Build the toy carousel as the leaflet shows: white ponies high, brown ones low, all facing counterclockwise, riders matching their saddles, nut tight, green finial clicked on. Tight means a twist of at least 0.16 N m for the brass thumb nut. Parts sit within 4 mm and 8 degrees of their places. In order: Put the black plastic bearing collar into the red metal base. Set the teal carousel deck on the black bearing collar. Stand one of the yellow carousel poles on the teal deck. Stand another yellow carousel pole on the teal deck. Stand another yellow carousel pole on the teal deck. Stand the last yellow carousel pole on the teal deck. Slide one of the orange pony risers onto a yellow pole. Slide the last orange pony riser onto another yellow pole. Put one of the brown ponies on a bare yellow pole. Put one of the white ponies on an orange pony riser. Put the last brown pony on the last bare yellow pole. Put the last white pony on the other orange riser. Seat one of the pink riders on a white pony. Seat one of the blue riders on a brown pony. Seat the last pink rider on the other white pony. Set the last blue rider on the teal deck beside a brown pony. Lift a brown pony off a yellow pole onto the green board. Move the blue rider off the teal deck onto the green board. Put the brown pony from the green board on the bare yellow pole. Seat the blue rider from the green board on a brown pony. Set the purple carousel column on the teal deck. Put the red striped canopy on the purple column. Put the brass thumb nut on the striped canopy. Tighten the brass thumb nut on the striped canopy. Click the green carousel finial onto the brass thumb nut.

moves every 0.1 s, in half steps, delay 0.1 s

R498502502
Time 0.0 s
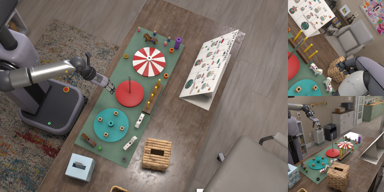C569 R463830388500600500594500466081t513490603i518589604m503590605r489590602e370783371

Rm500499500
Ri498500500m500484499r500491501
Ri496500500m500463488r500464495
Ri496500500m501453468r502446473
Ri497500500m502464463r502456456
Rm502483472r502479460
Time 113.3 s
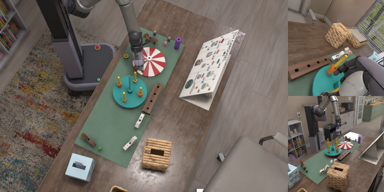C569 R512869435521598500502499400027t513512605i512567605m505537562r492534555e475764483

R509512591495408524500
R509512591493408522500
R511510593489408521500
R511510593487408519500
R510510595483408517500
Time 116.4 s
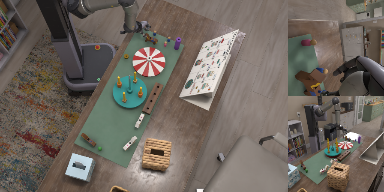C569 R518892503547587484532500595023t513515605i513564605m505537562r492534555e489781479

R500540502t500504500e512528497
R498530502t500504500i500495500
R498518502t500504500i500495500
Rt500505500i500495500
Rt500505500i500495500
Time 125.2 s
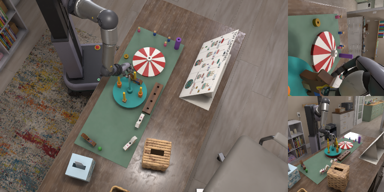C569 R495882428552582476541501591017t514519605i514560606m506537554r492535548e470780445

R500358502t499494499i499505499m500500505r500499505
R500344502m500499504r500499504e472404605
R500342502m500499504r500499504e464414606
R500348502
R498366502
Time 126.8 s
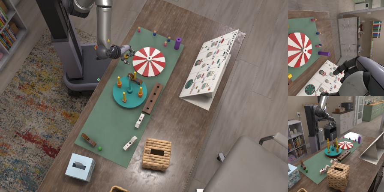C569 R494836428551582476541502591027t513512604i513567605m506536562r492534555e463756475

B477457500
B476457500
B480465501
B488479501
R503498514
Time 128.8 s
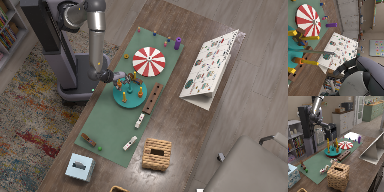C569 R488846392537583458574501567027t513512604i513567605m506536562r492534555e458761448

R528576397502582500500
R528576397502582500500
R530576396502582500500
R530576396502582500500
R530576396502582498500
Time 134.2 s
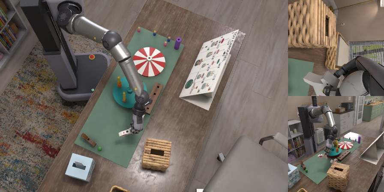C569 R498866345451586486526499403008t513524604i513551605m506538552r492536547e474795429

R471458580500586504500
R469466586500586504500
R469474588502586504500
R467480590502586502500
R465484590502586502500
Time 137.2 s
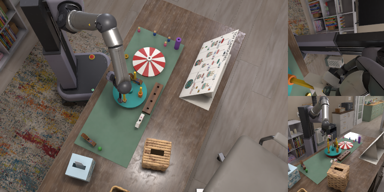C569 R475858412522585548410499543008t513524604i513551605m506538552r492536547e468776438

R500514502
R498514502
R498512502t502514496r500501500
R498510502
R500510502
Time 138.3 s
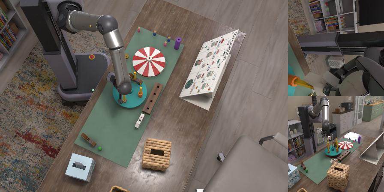C569 R475862412522585547410499543008t513524604i513551605m506538552r492537547e469778437

R498534504
R500542502
R498550502
R500554500
R498556502
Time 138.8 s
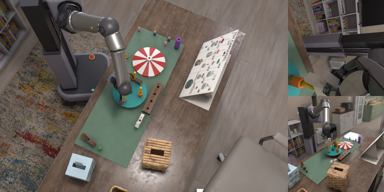C569 R475869412522586546409501542008t513524604i513551605m506538552r492537547e471781436

R498554502
R498546502
R498540502
R500530502
R500524502
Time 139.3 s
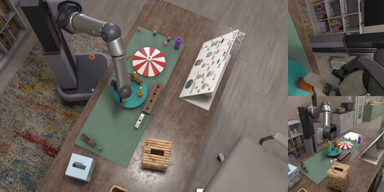C569 R475878412522586546409501542008t513524604i513551605m506538552r492537547e473787433

hold
hold
hold
hold
Rt501511497i502491497
R498500500t500504499i500497499
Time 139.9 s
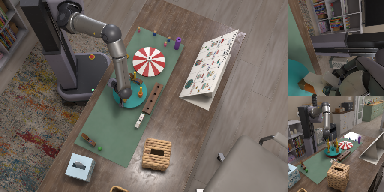C569 R475880412522586546409501542008t513524604i513551605m506538552r492537547e473789432

R498498500t500499500i500501500
R498492502t500498500i500502500
R500470502t500496500i500503500
R496448498498498500500t500496500i500504500
R482440471492486502500t500489500i500512500m500499504r500499504
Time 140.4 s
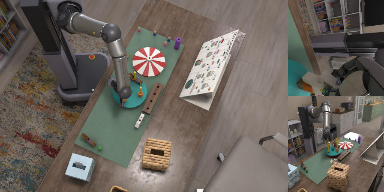C569 R475878412522586546409501542013t513521604i513555605m506538552r492537547e473788433

R461450440484472505500t500492500m500499505r500497505
R445472407475454509500m500500505r500498506
R434494388467442510500m499500505r500499505
R429510380461432508500i500501500m499500505r500500504
R425520377458428506500
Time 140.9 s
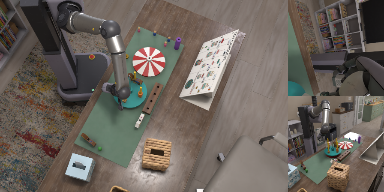C569 R466871397509592538402502519026t513512604i513566605m505537559r492534554e472784435

R423524377456428501500e504502502
R421526375456428497500m500500501
R421530375456428491500
R419530375457426487500
R419534377459426484500
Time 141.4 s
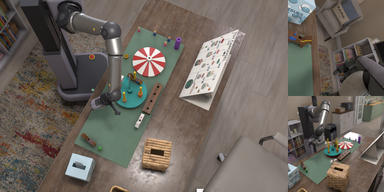C569 R451876372498599512404502471027t513512604i513566605m505536562r492534555e473786434

R417536379459426482500
R421540385461428478500
R428546396465430474500
R443556418471440476500
R457564443479454481500
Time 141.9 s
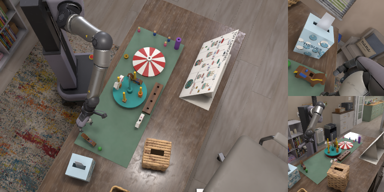C569 R437883348512599489429501430027t513512604i513566605m505536562r492534555e464787422

R476552469
R489532485492486494500
R498514498
hold
hold
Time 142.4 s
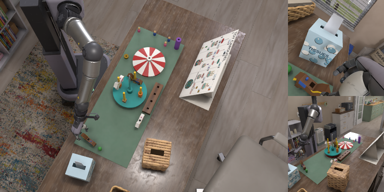C569 R433890342521597485441500419027t513512604i513566605m505536562r492534555e454792411

hold
R500520502500502500500t500504500i500496500
R502536502t500505500i500495500
R502548502
R502550500t500504500i500495500
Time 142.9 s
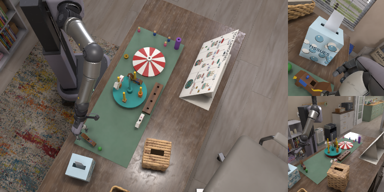C569 R433893342521597485441500419022t513515604i513562605m505536562r492534555e454794411

R500542502t500504500i500495500
R500530502
R500518502t499504500i499495500
Rt499504500i499495500
Ri500495500
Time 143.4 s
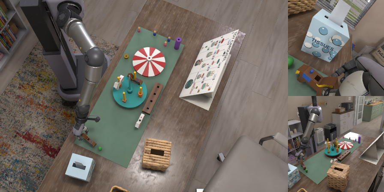C569 R433900342521597485441500419014t513520604i513556605m505536562r492534555e455800409

Rt500504500i501494500
R502502502t500504500i501494500
Rt500502499i500497499
Rt501507498i501493497m500500499r500500499
Rt501512496i502488495m500500497r500500497
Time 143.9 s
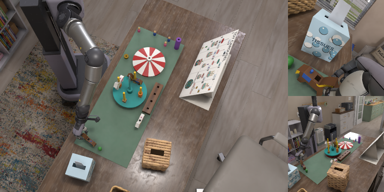C569 R433900342521597485441500419009t512522605i513552606m505537562r492534555e455800409

Rt501515496i502487495
Rm500500497
Rm500500497r500500498
R502502502r500500498
Rm500500497r500500498
hold
Rt502514496m500500498r500500498
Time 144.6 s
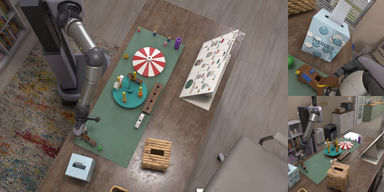C569 R433900342521597485441500419008t512524604i513551605m505537556r492534550e455800409

Rm500500498
hold
Rm500500498r500501498
R502490502
R504470502500498500500
R508452506500484500500
R513446513500464498500m500501499r499501499
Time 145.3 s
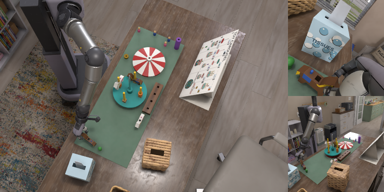C569 R433899342521597485441500419008t513524604i513551605m505537553r492535547e455799409

R523448521500442498500e446422501
R530452530500426498500
R540454536500418498500
R548454541500414498500e459444512
R551456545500414496500e489460519
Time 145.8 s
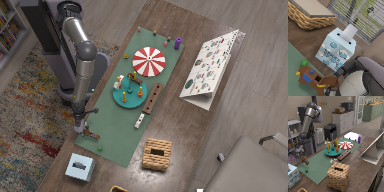C569 R438888346526596493473500404008t513524604i513551605m505538552r491536546e446786410

R555458547500414496500e503468520
R557460549502414498500
R557460549502414498500e509478519
R557460549502414498500e521486519
R557462549502414498500
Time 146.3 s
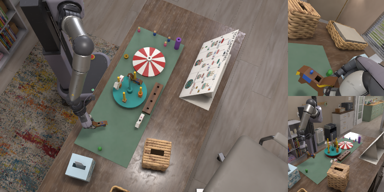C569 R448879354527596508531500405008t513524604i513551605m505538552r491536546e445780412

R559462550502412498500
R561462550502412498500
R559462550502412498500
R559462550502414498500
R559462550502414498500
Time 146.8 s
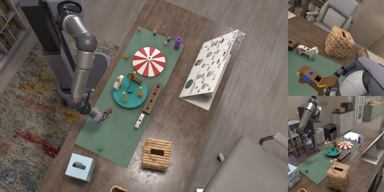C569 R460872364518596523578500438008t513524604i513551605m505538552r491536546e449779415

R559462550502414498500
R561462550502414498500
R561462550502414500500e515498513
R561462550502414500500
R561464552502414500500
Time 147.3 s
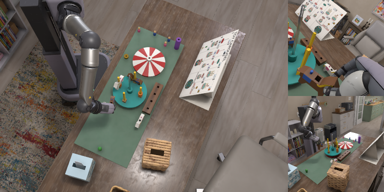C569 R471864374503595530600500492008t513524604i513551605m505538552r491536546e452779417

R561464552502414500500
R561466552502414500500
R559468552502414500500
R557472549502414500500
R553478549502414500500
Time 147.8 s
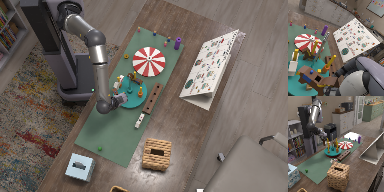C569 R482857383485595527588500548008t513524604i513551605m505538552r491536546e458781420

R551486545502414500500e533526514
R542500541502426502500
R532520530502444500500
R519528521500464500500
hold
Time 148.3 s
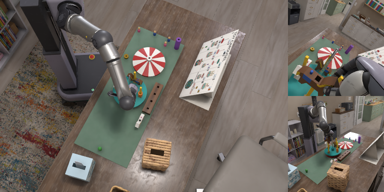C569 R491855391472595517551500586008t513524604i513551605m505538552r491536546e465787423

R504512506500492500500
hold
hold
hold
hold
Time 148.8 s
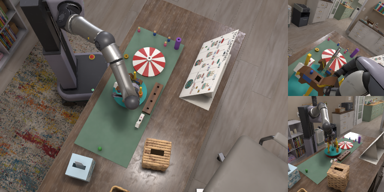C569 R493857392471595515543499590008t513524604i513551605m505538552r491536546e467789423

hold
R498500502
R496500502
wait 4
R498504504496498500500
R498508506494498500500
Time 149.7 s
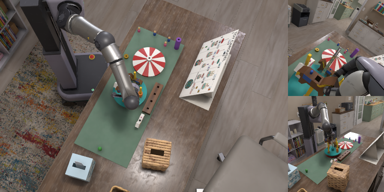C569 R492857392471595515543499590008t513524604i513551605m505538552r491536546e466789423

R498510506
R500512506
R500514504
R500514502
R500514502
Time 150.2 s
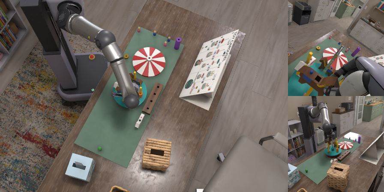C569 R492859393471595512542502591008t513524604i513551605m505538552r491536546e467789424

R500512502
R500510502
R500510502
hold
hold
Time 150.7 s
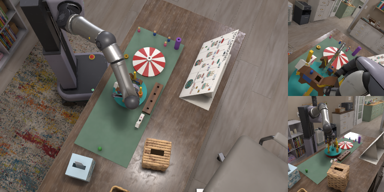C569 R492861393471595512542502591008t513524604i513551605m505538552r491536546e468790424

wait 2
R498512502
R498522502
R498536502
R498544502
R498554502
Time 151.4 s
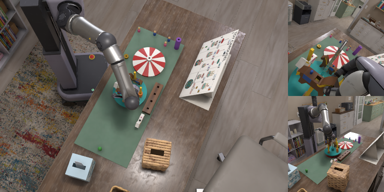C569 R492864393471595512542502591008t513524604i513551605m505538552r491536546e468792423

R500562502
R500568502
R500570502e499538486
R500566500
R500558502
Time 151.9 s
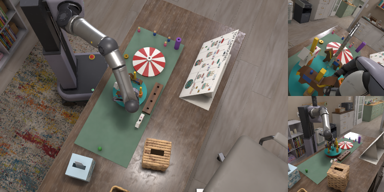C569 R492876393471595512542502591008t513524604i513551605m505538552r491536546e469799421

R498550502
R500542502
R500532502
R500524500
hold
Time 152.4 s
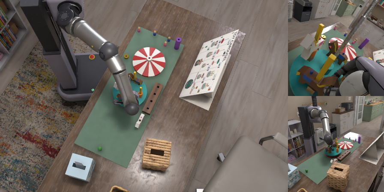C569 R492886393471595512542502591008t513524604i513551605m505538552r491536546e469806420

hold
R500504502
hold
hold
hold
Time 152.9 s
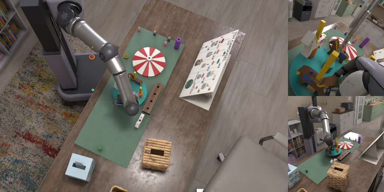C569 R492887392471595512542502591008t513524604i513551605m505538552r491536546e469808419

R498500502t501507498i501494498
R498498502t500501500i500499500
Rt500498500i500501500
R500492502t500497500i500503500
R500472502t500496500i500504500
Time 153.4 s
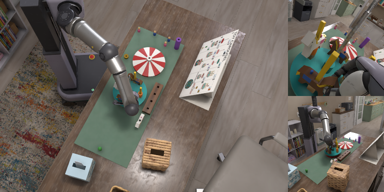C569 R492887393471595512542502591010t512522604i513552605m505538552r491536546e469807419

R502450500500502500500t500493500i500510500m500500502r500499502
R505442490500516500500t500492500i500512500m500499506r501498505
R509446477500532500500m500499507r501498507
R515466457500552498500m500499506
R519482443498566498500m500500504r500500504
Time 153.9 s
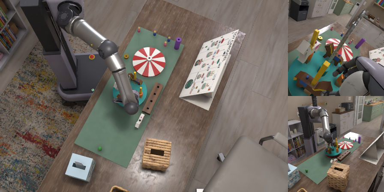C569 R493879391472595514548502588024t512514604i513565605m505537557r492534551e469802420

R524498433498576498500m500500503e460506462
R526508429498580498500r500500502
R528514430498582496500
R526518429496582496500
R526522431496584498500
